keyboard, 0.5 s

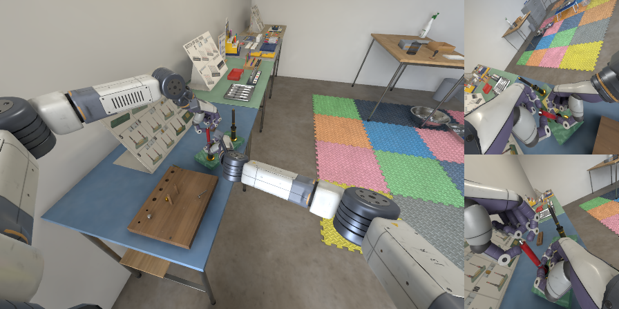R -93 476 555, -77 44 46, 51 0 86, 1, tips 17 35 107, 19 56 108, 7 45 63, -10 43 56, -22 42 51. L -88 411 555, -3 100 -1, -78 -3 -63, 8, tips 17 -30 107, 18 -64 108, 6 -43 74, -10 -39 64, -22 -40 58. Head 12 44. Camera 1348, 0 69 72, 100 0 0

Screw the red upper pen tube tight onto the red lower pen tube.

R> x1 L> a3 f1 s2 i1 q48 ring 0 -1 2 little 1 2 2
